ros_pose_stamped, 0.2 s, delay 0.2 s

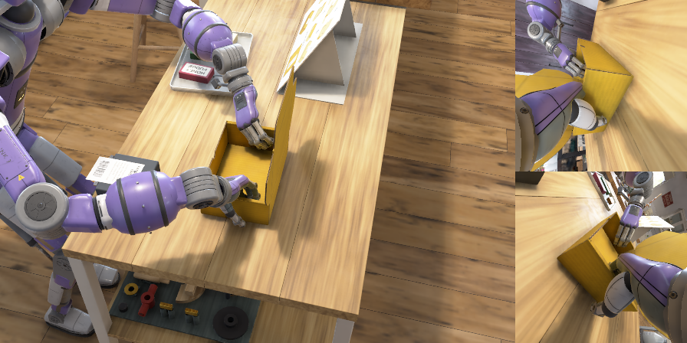R 630 -128 25, 41 2 -91, -4 100 0, 45, tips 15 21 124, 21 83 126, 4 80 125, -12 75 121. L 623 126 27, 66 2 -75, -5 100 -2, 5, tips 17 -50 123, 21 -69 125, 4 -70 125, -12 -71 122. Base. Camera 863 -976 1088, -16 67 -72, 97 24 1
right_pose: {position: {x: 0.6302, y: -0.1282, z: 0.0254}, orientation: {x: -0.018, y: 0.978, z: 0.004, w: 0.208}}
right_gripper: {position: 0.0453}
right_thumb: {thumb_x: 0.0153, thumb_y: 0.0213, thumb_z: 0.1242}
right_index: {index_x: 0.0208, index_y: 0.0834, index_z: 0.1255}
right_middle: {middle_x: 0.0040, middle_y: 0.0800, middle_z: 0.1254}
right_ring: {ring_x: -0.0124, ring_y: 0.0752, ring_z: 0.1213}
left_pose: {position: {x: 0.6231, y: 0.1259, z: 0.0272}, orientation: {x: -0.028, y: 0.935, z: -0.001, w: 0.354}}
left_gripper: {position: 0.0049}
left_thumb: {thumb_x: 0.0169, thumb_y: -0.0498, thumb_z: 0.1228}
left_index: {index_x: 0.0212, index_y: -0.0692, index_z: 0.1247}
left_middle: {middle_x: 0.0043, middle_y: -0.0702, middle_z: 0.1246}
left_ring: {ring_x: -0.0121, ring_y: -0.0706, ring_z: 0.1216}
base: {forward: 0.0000, left: 0.0000, turn_left: 0.000}

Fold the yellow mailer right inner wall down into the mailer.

right_pose: {position: {x: 0.6315, y: -0.1278, z: 0.0243}, orientation: {x: -0.017, y: 0.978, z: 0.004, w: 0.207}}
right_gripper: {position: 0.0404}
right_thumb: {thumb_x: 0.0154, thumb_y: 0.0253, thumb_z: 0.1243}
right_index: {index_x: 0.0208, index_y: 0.0822, index_z: 0.1255}
right_middle: {middle_x: 0.0044, middle_y: 0.0794, middle_z: 0.1253}
right_ring: {ring_x: -0.0124, ring_y: 0.0752, ring_z: 0.1218}
left_pose: {position: {x: 0.6224, y: 0.1279, z: 0.0136}, orientation: {x: -0.023, y: 0.927, z: 0.009, w: 0.374}}
left_gripper: {position: 0.0000}
left_thumb: {thumb_x: 0.0174, thumb_y: -0.0645, thumb_z: 0.1150}
left_index: {index_x: 0.0207, index_y: -0.0636, index_z: 0.1227}
left_middle: {middle_x: 0.0043, middle_y: -0.0663, middle_z: 0.1235}
left_ring: {ring_x: -0.0119, ring_y: -0.0673, ring_z: 0.1209}
base: {forward: 0.0000, left: 0.0001, turn_left: 0.000}
